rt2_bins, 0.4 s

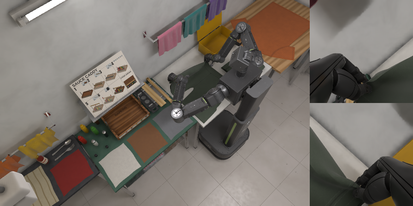R 488 -145 76, 25 0 -97, 97 0 25, 2, tips 12 29 105, 18 44 106, 3 42 106, -11 39 103, -23 40 92. L 495 264 183, 26 0 -97, -97 0 -26, 0, tips 16 -30 105, 18 -42 105, 3 -39 105, -11 -38 102, -23 -40 92. Base. Camera -380 967 1821, 43 -24 -87, -64 -76 -10

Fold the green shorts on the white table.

0 128 128 128 128 128 128 255 128 128 128 128 128 128 128 128 128 128 128 128 128 128 128 128 128 128 128 128 128 255 128 128 128 128 128 128 128 128 128 128 128 128 128 128 128 128 128 128
